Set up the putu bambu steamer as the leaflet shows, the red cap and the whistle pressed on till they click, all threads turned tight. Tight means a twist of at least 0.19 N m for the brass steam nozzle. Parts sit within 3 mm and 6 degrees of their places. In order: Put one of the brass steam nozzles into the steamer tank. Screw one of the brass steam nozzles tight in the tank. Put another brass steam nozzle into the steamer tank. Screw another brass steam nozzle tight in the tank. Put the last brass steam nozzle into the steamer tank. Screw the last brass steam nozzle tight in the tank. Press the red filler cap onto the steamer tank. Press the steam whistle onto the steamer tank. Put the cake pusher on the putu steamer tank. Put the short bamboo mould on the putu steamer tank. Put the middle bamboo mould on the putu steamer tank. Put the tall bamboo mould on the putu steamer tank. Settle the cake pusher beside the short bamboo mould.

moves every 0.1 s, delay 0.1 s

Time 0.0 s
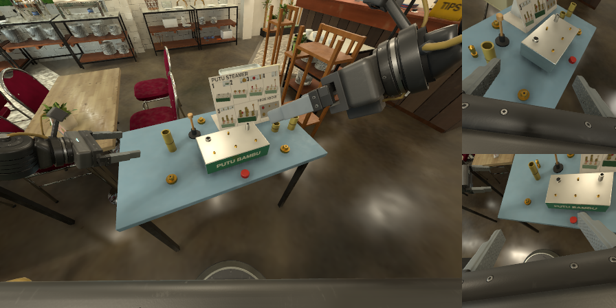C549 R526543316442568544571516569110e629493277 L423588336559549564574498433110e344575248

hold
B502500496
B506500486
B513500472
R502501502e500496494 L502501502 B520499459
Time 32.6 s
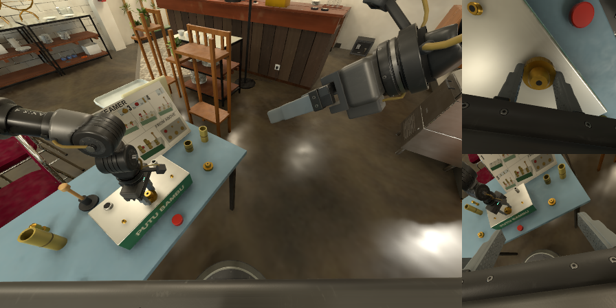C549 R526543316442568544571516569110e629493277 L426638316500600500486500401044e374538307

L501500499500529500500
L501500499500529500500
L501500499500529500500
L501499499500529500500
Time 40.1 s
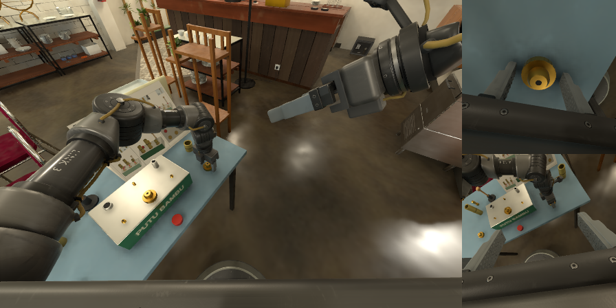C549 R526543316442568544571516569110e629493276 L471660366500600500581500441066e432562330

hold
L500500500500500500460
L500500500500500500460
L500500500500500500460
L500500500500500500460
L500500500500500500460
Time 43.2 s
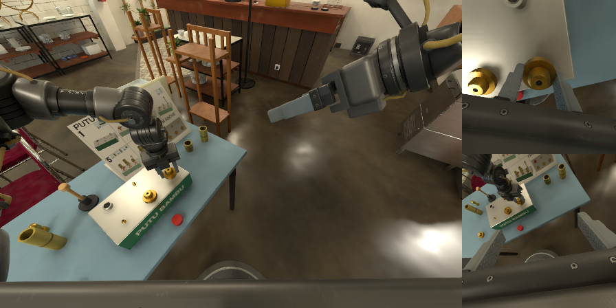C549 R526543316442568544571516569110e629493277 L440632337500600500589500545044e388539317

L499513501
L500510500500501500500
L501506500500508500500
L500502500500518500500
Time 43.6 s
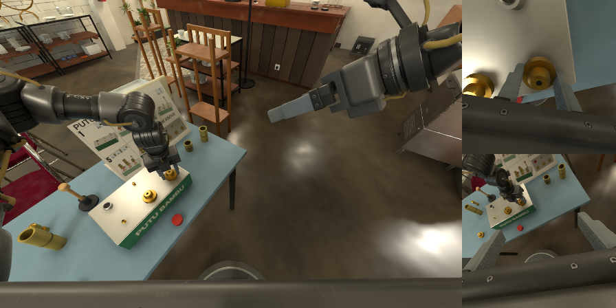C549 R526543316442568544571516569110e629493276 L440636338500600500590500544044e389542318

L500502500500534500500e503495501
L500502500500547500500
L500502500500554500500
L500502500500555500500
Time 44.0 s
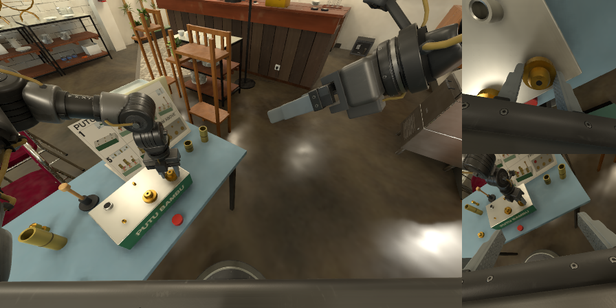C549 R526543316442568544571516569110e629493277 L440637338500600500600500498044e389540318

L500502500500556500500e504493501
L500502500500557500500
L500502500500557500500
L500502500500557500500
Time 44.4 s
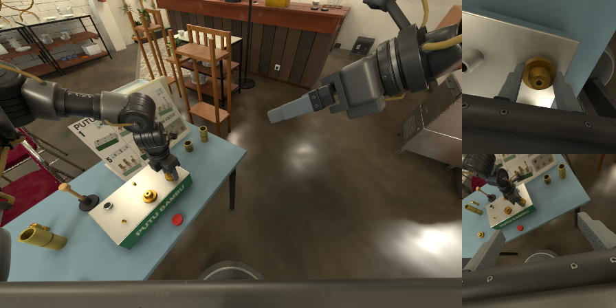C549 R526543316442568544571516569110e629493277 L440637338500600500572500431044e391537319

L500502500500557500500
L500502500500557500500e505492501
L500501500500556500500
L500501500500557500500
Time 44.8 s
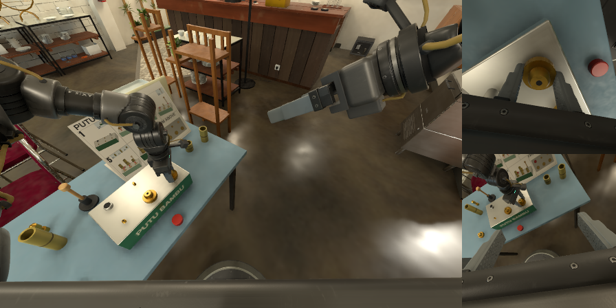C549 R526543316442568544571516569110e629493277 L440637338500600500497500400044e392534319

L500501500500557500500
L500501500500556500500
L500501500500556500500e505492501
L500501500500553500500
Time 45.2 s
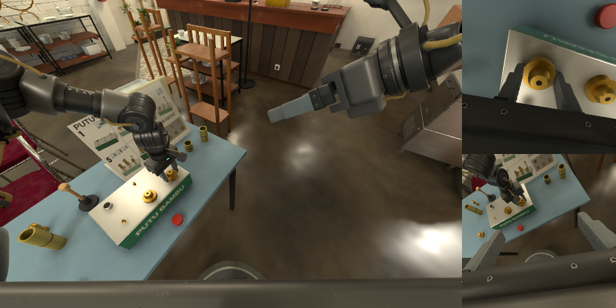C549 R526543316442568544571516569110e629493277 L440637338500600500436500423044e393532319

L500501500500536500500
hold
hold
hold
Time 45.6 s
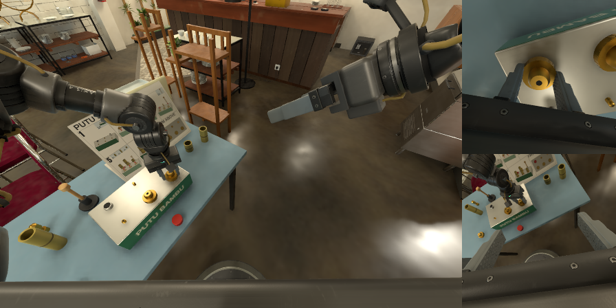C549 R526543316442568544571516569110e629493277 L440637338500600500411500455044e394531319

L500500500500500500500
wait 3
L500500500500491500514
L500501500500481500500
L500502500500464500500
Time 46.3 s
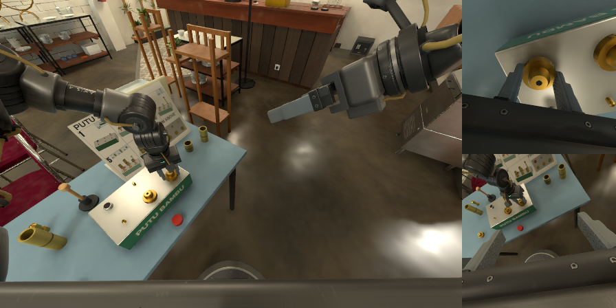C549 R526543316442568544571516569110e629493277 L440637338500600500414500449052e394532319

L500501500500451500500
L500500500500442500500
L500500499500441500500e495506499
L500500499500440500500
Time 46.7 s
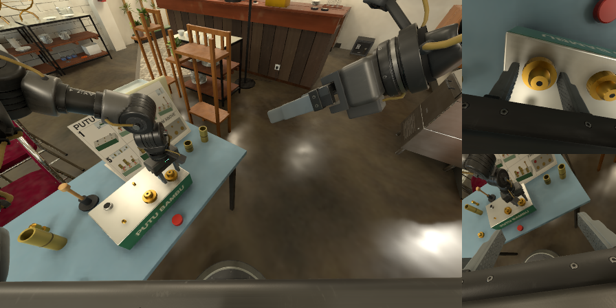C549 R526543316442568544571516569110e629493277 L440637338500600500463500407058e392535319

L500500500501440500500
L500500500500440500500e496506499
L500500500500440500500
L501500500500440500500
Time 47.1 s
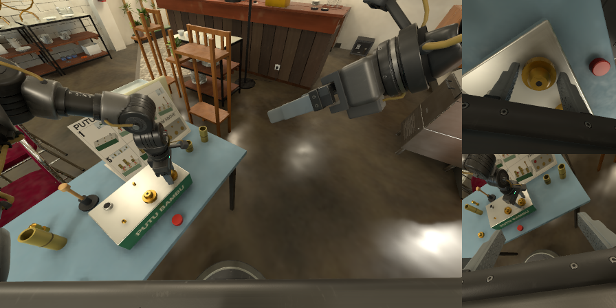C549 R526543316442568544571516569110e629493277 L440637338500600500550500413058e391537318

L500500500500440500500
L500500500500441500500e499504500
L499500500500440500500
L500500500500440500500
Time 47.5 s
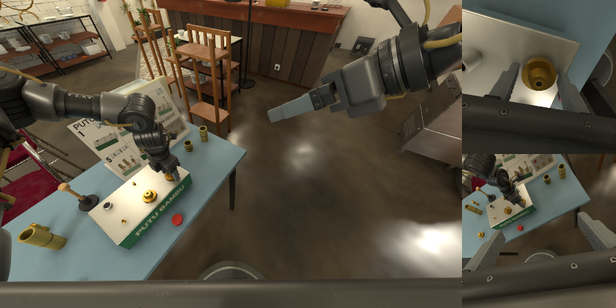C549 R526543316442568544571516569110e629493277 L440637338500600500597500476058e390539318

L500500500500440500500
L500500500500440500500
L500500500500441500500
L500500500500440500500e499503500
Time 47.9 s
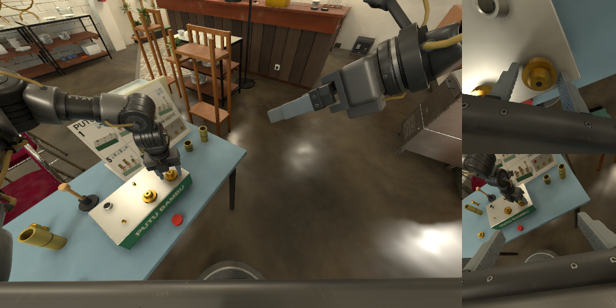C549 R526543316442568544571516569110e629493277 L440637338500600500585500553058e388543318

L500500499500440500500
L500500500500440500500
L501500500500440500500e502497501
L500500500500440500500
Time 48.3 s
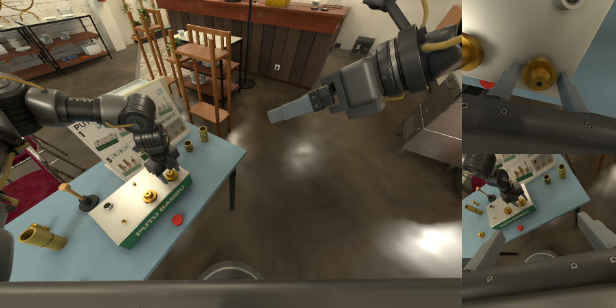C549 R526544316442568544571516569110e629493277 L440638338500600500530499595058e388544318

L500499500500440500500e500498500
L500500499499440500500
L500500500499440500500e502498501
L500500500500440500500e503494501
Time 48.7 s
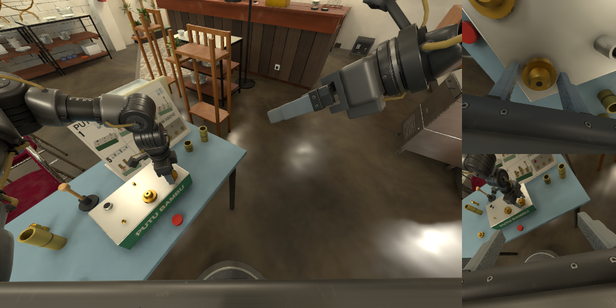C549 R526543316442568544571516569110e629493277 L440637338500600500453500588058e388544318

L500500500501442500500
L500500499500456500500
L500499500500473499460
L500499500500495500460
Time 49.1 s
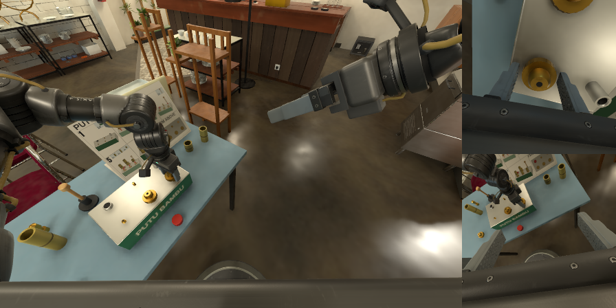C549 R526543316442568544571516569110e629493277 L440637338500600500408500538058e388544318

L500500500500513500460
L500500500500535500460e504493501
L500500500500551500490
L500500500500560500490
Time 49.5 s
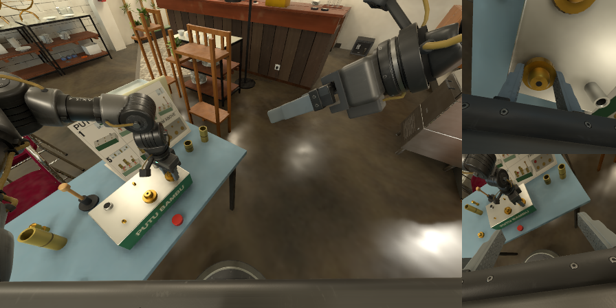C549 R526543316442568544571516569110e629493277 L440637338500600500420500560044e389542318

L500500500500561500490
L500500500500562500500e504492501
L500500500500562500500
L500500500500562500500
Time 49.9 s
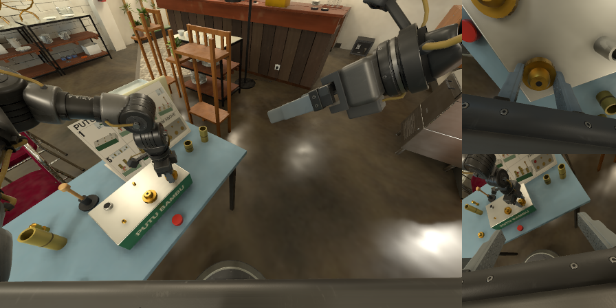C549 R526543316442568544571516569110e629493277 L440637338500600500499500600044e390540318

L500500500500562500500
L500499500500561500500e505492501
L500499500500561500500
L500499500500562500500
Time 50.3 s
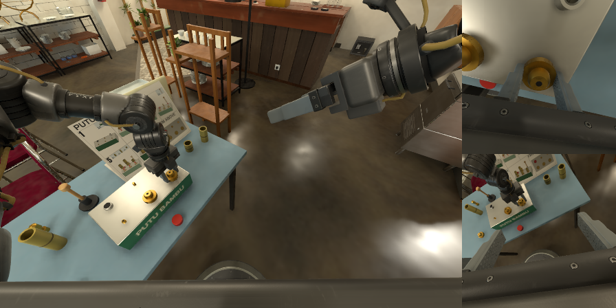C549 R526544316442568544571516569110e629493277 L440637338500600500573500568044e391537319

L500499500500562500500e506492501
L500499500500562500500
L500499500500561500500
L500499500500561500500e506491501
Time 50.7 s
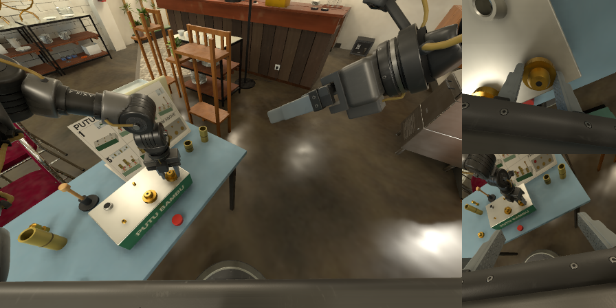C549 R526543316442568544571516569110e629493277 L440637338500600500600500502044e392534319

L500499500500561500500e501496500
L500499500500562500500
L500499500500562500500
L500499500500561500500
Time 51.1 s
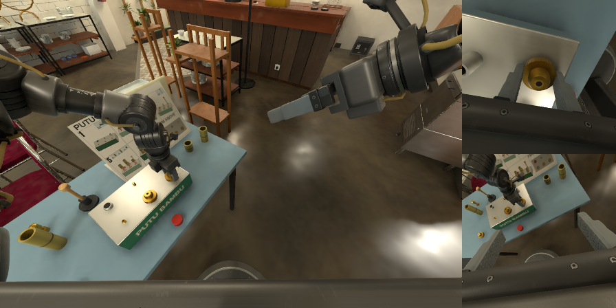C549 R526544316442568544571516569110e629493277 L440637338500600500570500428044e393533319

L500499500500562500500e497500499
L500499500500562500500
L500499500500562500500
L500499500500561500500
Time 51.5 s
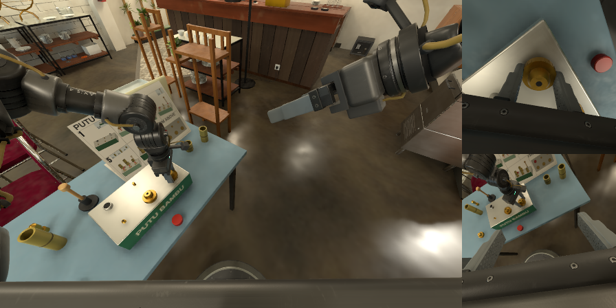C549 R526543316442568544571516569110e629493276 L440637338500600500494500400044e394533319

L500499500500561500500
L500499500500561500500
L500499500500558500500
L500498500500539500500
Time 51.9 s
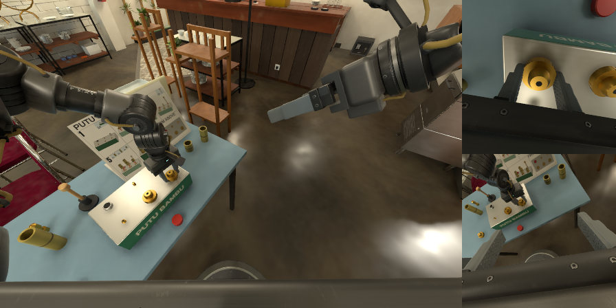C549 R526543316442568544571516569110e629493277 L440637338500600500424500436044e395531319

L500498500500518500500
hold
hold
hold
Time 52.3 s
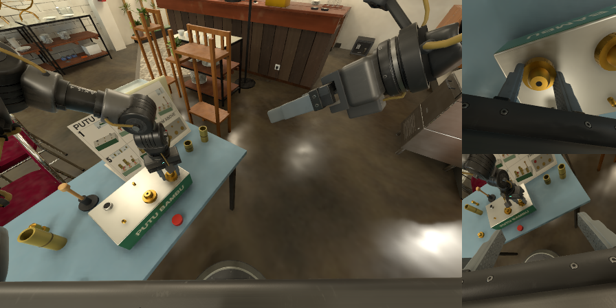C549 R526543316442568544571516569110e629493276 L440637338500600500410500457044e395530319

hold
hold
L500497500
L500496500
hold
hold
L500500499
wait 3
L500498500500492500514
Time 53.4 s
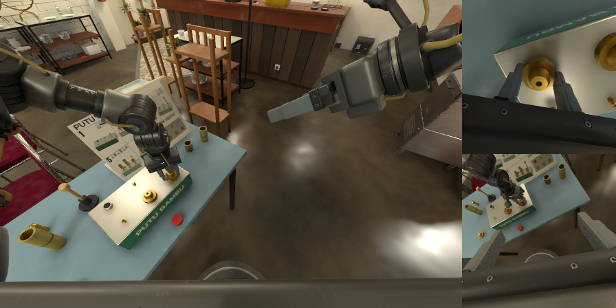C549 R526543316442568544571516569110e629493276 L440637338500600500410500457044e395530319

L500497500500481500500
L500497500500464500500
L500499499500451500500
L500500500500443500500
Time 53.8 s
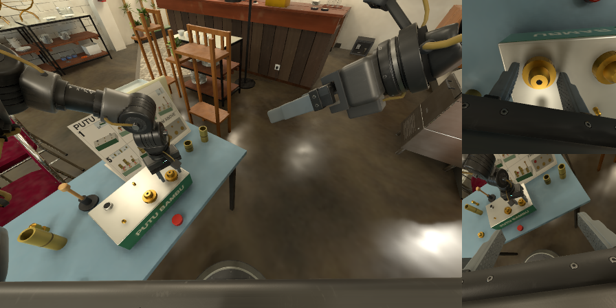C549 R526543316442568544571516569110e629493277 L440636338500600500435500424058e394532319

L500500500500440500500e495505499
L500500500500440500500
L500500499500440500500
L500500500500440500500
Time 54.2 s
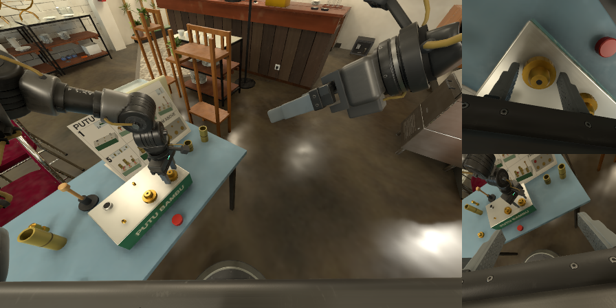C549 R526543316442568544571516569110e629493277 L440636338500600500510500400058e392534319

L500500500500440500500e495505499
L500500500500440500500
L500500500500441500500
L500500499500440500500
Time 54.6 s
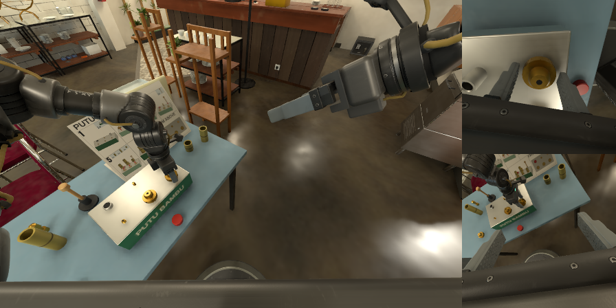C549 R526543316442568544571516569110e629493276 L440636338500600500578500438058e391537318

L500499500500440500500e499506500
L500500500500440500500
L500500500500440500500
L500500500500439500500
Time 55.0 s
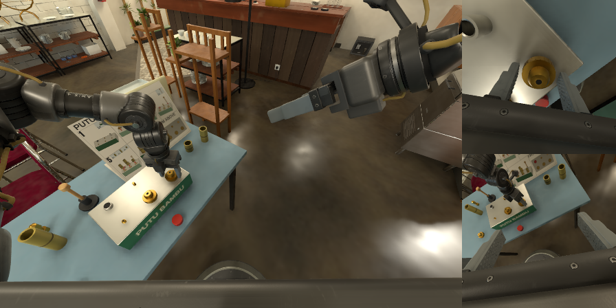C549 R526543316442568544571516569110e629493277 L440637338501600500599500514058e389540318

L500499500500440500500e500504500
L500500500500440500500
L500500500500441500500
L500500500500440500500
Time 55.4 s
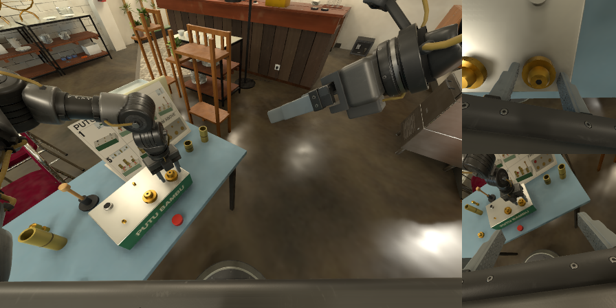C549 R526543316442568544571516569110e629493277 L440637338500600500559499581058e388543318

L500500500500440500500e500505500
L500500500500440500500e503495501
L500500500500440500500
L500499499499440500500e500498500
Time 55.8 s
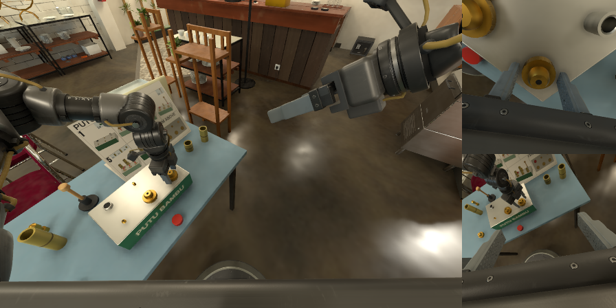C549 R526544316442568544571516569110e629493277 L440637338500600501472499596058e388543318

L500500499499440500500
L500500500500440500500e500502500
L500500500500443500500e503495501
L500500500500456500500
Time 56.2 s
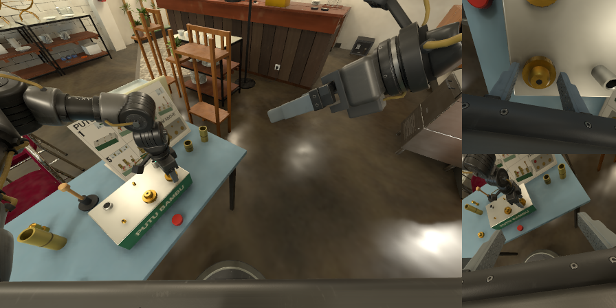C549 R526543316442568544571516569110e629493276 L440637338500600500417500556058e389543318

L500500500500473500460
L500501499500495500460
L500501500500513500460
L500501500500535500460e501493500
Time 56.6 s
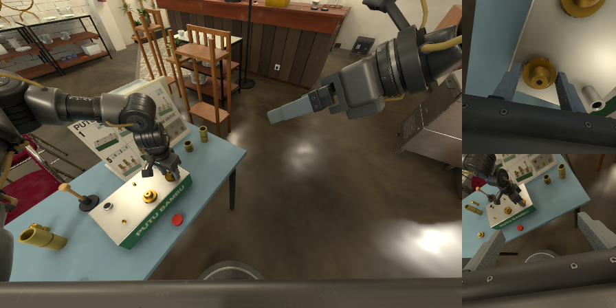C549 R526544316442568544571516569110e629493277 L440637338500600500412500547044e389543318

L500501500500551500490
L500501500500560500490
L500501500500562500490
L500501500500561500500e504492501
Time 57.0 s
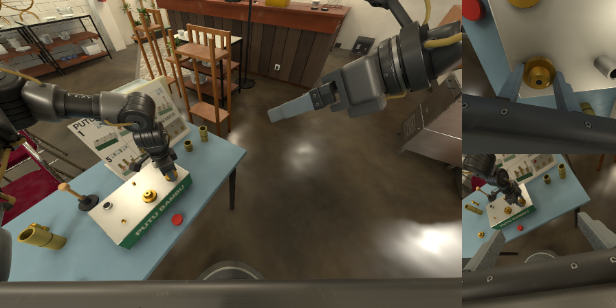C549 R526543316442568544571516569110e629493277 L440636338500600500470500596044e390540318

L500500500500562500500
L500500500500562500500
L500500500500562500500
L500500500500561500500e505492501
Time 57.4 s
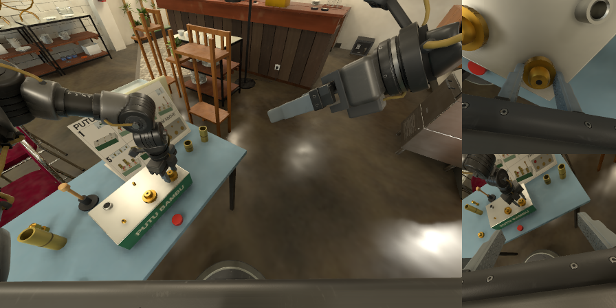C549 R526543316442568544571516569110e629493277 L440637338500600500541500591044e391537318

L500500500500561500500
L500500500500562500500
L500500500500562500500e506492501
L500500500500561500500
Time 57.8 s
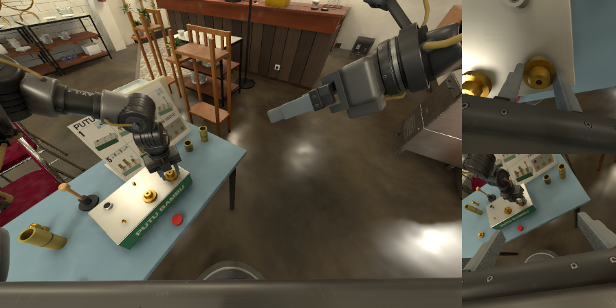C549 R526543316442568544571516569110e629493277 L440637338500600500598500521044e392534319

L500500500500561500500
L500500500500561500500e499502500
L500500500500561500500
L500500500500562500500
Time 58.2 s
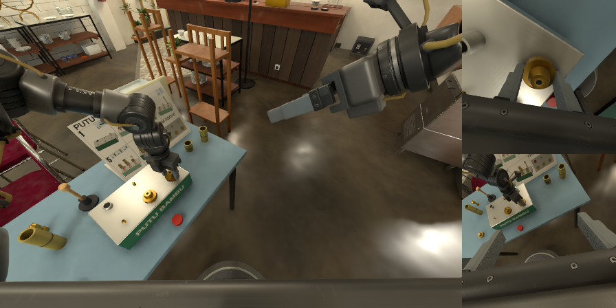C549 R526543316442568544571516569110e629493276 L440637338500600500588500452044e393533319

L500500500500561500500
L500500500500561500500e499502500
L500500500500561500500
L500500500500561500500
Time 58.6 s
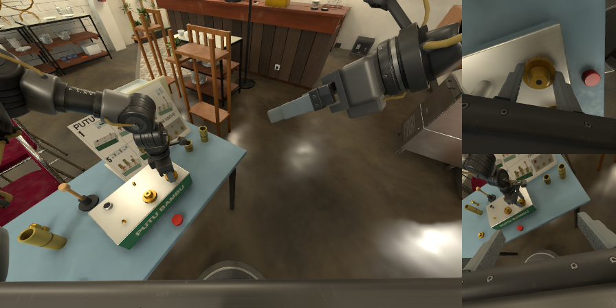C549 R526543316442568544571516569110e629493276 L440637338500600500515500401044e393533319

L500500500500562500500
L500500500500562500500e498504500
L500499500500562500500
L500499500500561500500
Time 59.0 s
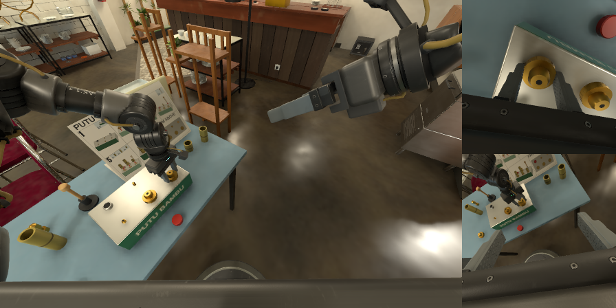C549 R526543316442568544571516569110e629493276 L440637338500600500445500416044e393534319

L500499500500558500500
L500499500500538500500
L500499500500517500500
hold
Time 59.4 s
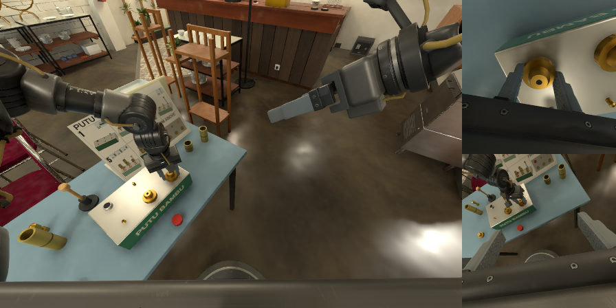C549 R526543316442568544571516569110e629493277 L440637338500600500410500457044e394532319

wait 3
L500500500
hold
hold
L500500500500492500514
L500500500500481500500
L500500500500464500500e499503500
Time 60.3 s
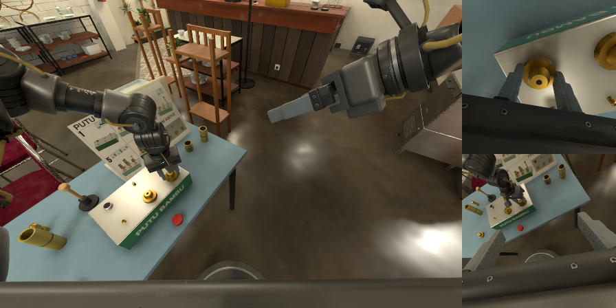C549 R526543316442568544571516569110e629493277 L440637338500600500412500452048e393533319

L500500499500451500500
L500500499500443500500
L500500499500440500500
L500501500500440500500e495505499
